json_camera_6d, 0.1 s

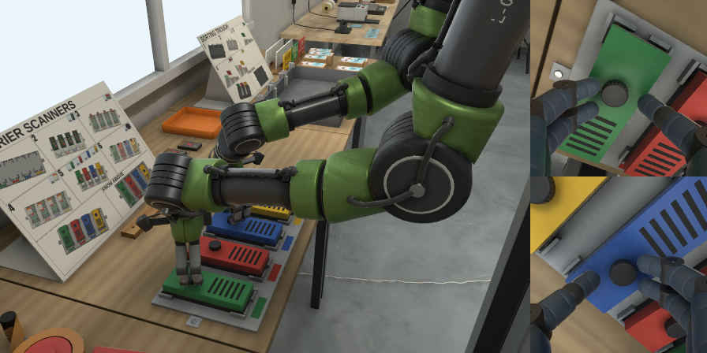R -74 78 959, 4 87 50, 58 38 -72, 32, tips 0 -25 145, 12 24 146, -12 24 146. L -132 172 804, 2 88 48, -6 -48 87, 33, tips 0 25 145, 12 -25 147, -12 -24 147. Base. Camera 623, 0 -86 -52
{"right": {"position": [-0.074, 0.078, 0.959], "rotation": [0.811, -0.316, 0.493, 0.584, 0.383, -0.716], "gripper": 0.032, "thumb": [0.000, -0.025, 0.145], "index": [0.012, 0.024, 0.146], "middle": [-0.012, 0.024, 0.146]}, "left": {"position": [-0.132, 0.172, 0.804], "rotation": [-0.998, 0.045, -0.039, -0.056, -0.481, 0.875], "gripper": 0.033, "thumb": [0.000, 0.025, 0.145], "index": [0.012, -0.025, 0.147], "middle": [-0.012, -0.024, 0.147]}, "base": [0.000, 0.000, 0.000]}

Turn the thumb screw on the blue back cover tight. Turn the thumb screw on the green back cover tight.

{"right": {"position": [-0.076, 0.081, 0.959], "rotation": [0.426, -0.468, 0.775, 0.904, 0.190, -0.382], "gripper": 0.032, "thumb": [0.000, -0.025, 0.145], "index": [0.012, 0.024, 0.146], "middle": [-0.012, 0.024, 0.146]}, "left": {"position": [-0.135, 0.173, 0.804], "rotation": [-0.846, 0.276, -0.456, -0.533, -0.407, 0.741], "gripper": 0.033, "thumb": [0.000, 0.026, 0.145], "index": [0.012, -0.025, 0.147], "middle": [-0.012, -0.024, 0.147]}, "base": [0.000, 0.000, 0.000]}
